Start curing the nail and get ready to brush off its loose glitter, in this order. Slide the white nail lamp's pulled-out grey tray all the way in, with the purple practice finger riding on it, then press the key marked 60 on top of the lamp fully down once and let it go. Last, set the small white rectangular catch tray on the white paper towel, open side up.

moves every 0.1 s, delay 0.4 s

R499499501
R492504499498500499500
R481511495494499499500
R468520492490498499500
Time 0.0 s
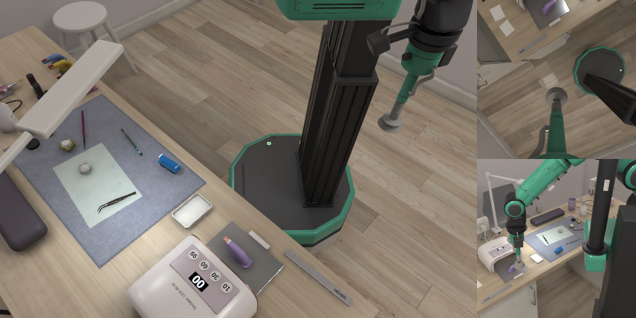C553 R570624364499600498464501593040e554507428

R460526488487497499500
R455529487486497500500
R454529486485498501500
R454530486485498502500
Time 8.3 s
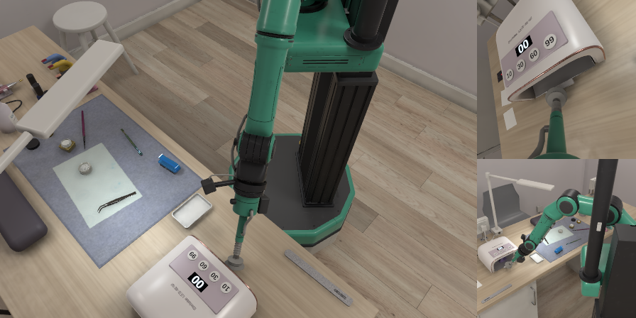C553 R500693329484580442459548578040e522571412

R486470492500502500500
R480483487500503500500
R472494481500504500500
R464500476500504500500
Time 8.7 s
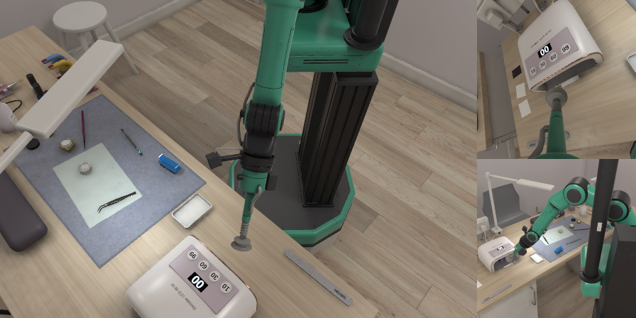C553 R501675329485580442458548577040e524558418

R464502477500504500500
R471502482499503500500
R482500490499502500500
R493500497
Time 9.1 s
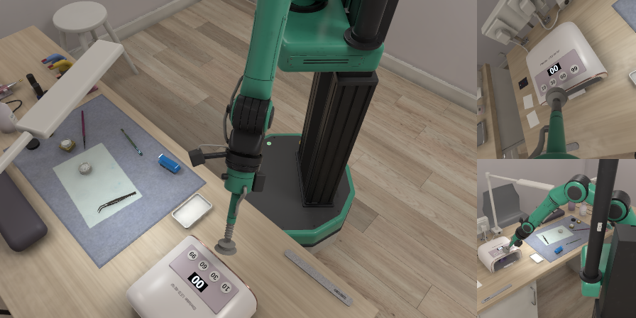C553 R490671321482580443462548579040e520561416

hold
hold
R500500501
R499505501
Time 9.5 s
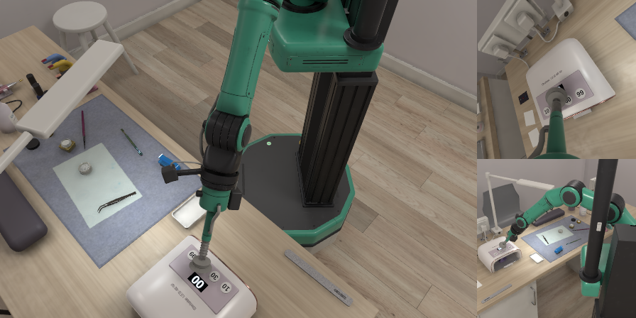C553 R482672315480580444465548580040e517567414

R499510501
R499511501
R499511501
R500510501
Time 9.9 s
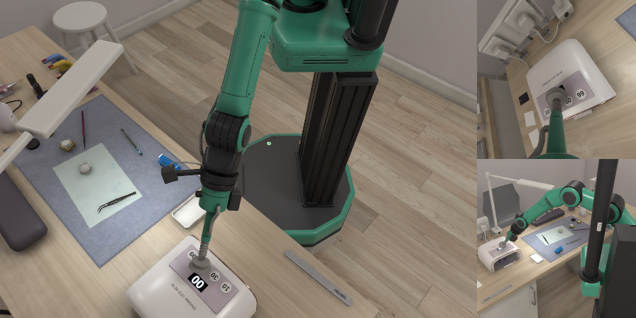C553 R482673315480580443465548580040e517568413

R500510502
R501508502
R501503503
R501491504
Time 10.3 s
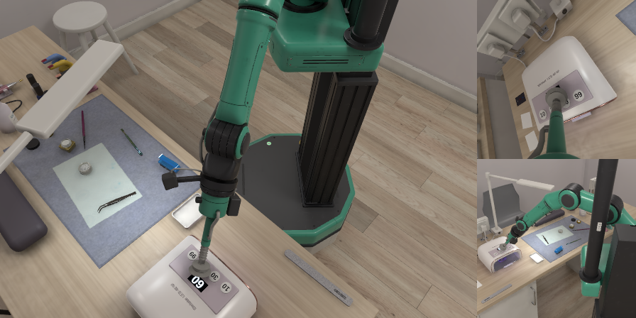C553 R481678315480580443465548580040e516571412

R500480505
R498476513502501499500
R495479524505502498500
R492488539509504497500
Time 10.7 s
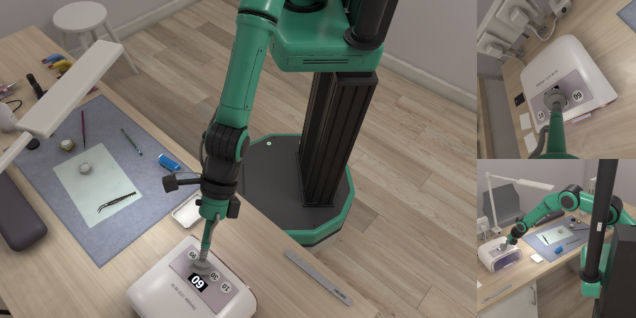C553 R482677315480580443465548580040e516571412

R490496550512505495500
R489501555513506494500
R489505555513506494500
R490516552514506494500
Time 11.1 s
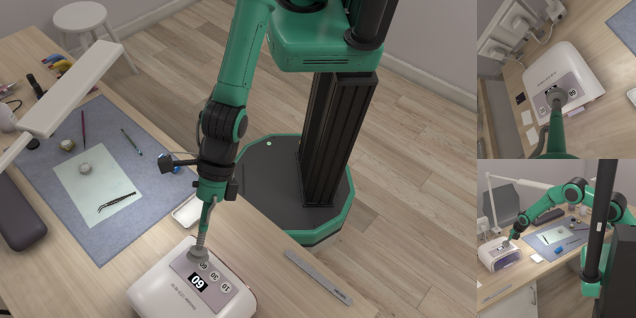C553 R480670325480584450469543584040e516561418

R491527548515506493500
R493537541514505493500
R493540535513504493500
R494536528510504494500
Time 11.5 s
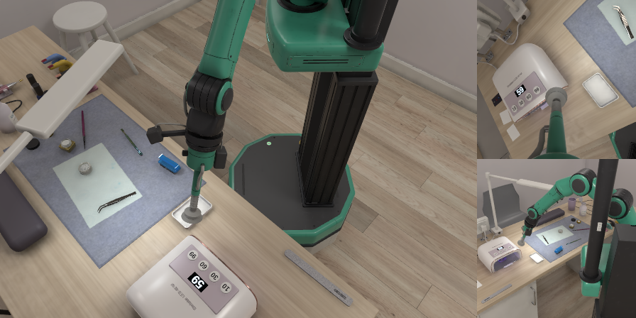C553 R475673347484593467479529593040e512555423

R496527521507503496500
R498514512504502498500
hold
hold
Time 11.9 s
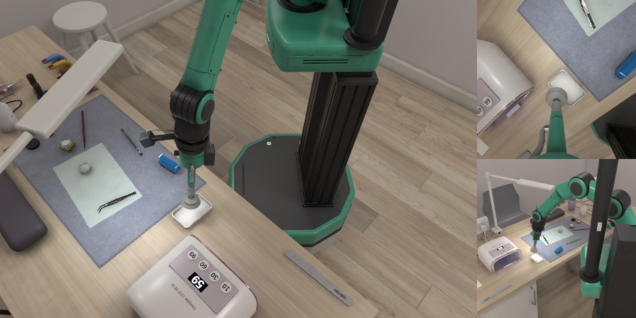C553 R472689362493599486488513598040e506564421

hold
hold
hold
hold
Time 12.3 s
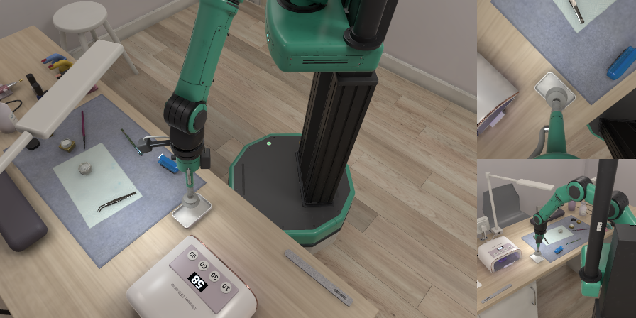C553 R471692365494599490490509599040e504567420

R501499500
hold
hold
hold
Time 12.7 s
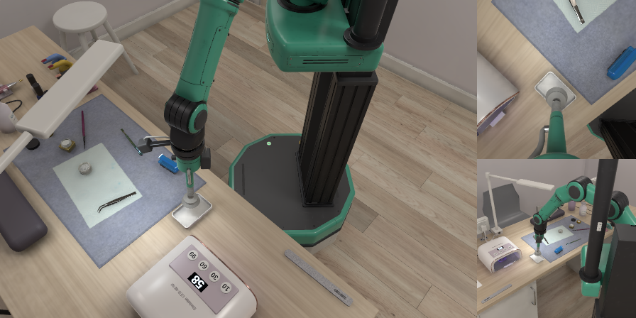C553 R471692365494599490490509599040e504567420

R503507501
R505516502500499500500
R505522502
R503521501500499500460
